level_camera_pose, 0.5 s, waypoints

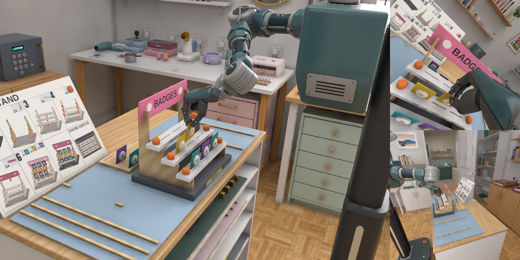R 8 438 1052, -16 97 16, -84 -22 49, 0, tips 15 40 123, 24 52 125, 6 53 124, -10 43 56, -22 42 51. Base. Camera 624, 2 40 92, 100 -4 0
R502609513484597516416478549000t500500500i500500500m500500500r500500500l500500500 B500500500

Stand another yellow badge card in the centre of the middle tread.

R502609513481596518416474548000t501510497i498494498m500495497 B499501500
